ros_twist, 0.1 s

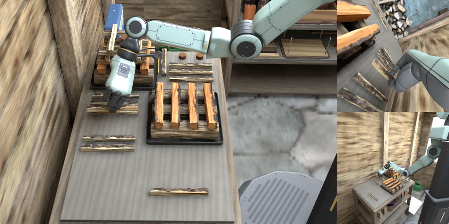R 596 444 90, 35 25 -90, -59 81 0, 4, tips 19 39 148, 22 71 150, 8 52 80, -13 49 72. Base. Camera -137 1154 1015, 42 -59 -69, -81 -59 1

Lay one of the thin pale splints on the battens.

twist: {linear: {x: -0.075, y: -0.112, z: 0.158}, angular: {x: -0.02, y: 0.02, z: -0.04}}
gripper: {position: 0.000}
thumb: {thumb_x: 0.000, thumb_y: 0.000, thumb_z: 0.000}
index: {index_x: 0.000, index_y: 0.000, index_z: 0.000}
middle: {middle_x: 0.000, middle_y: 0.000, middle_z: 0.000}
ring: {ring_x: 0.000, ring_y: 0.006, ring_z: -0.016}
cmd_vel: {linear: {x: 0.000, y: 0.000}, angular: {z: 0.00}}
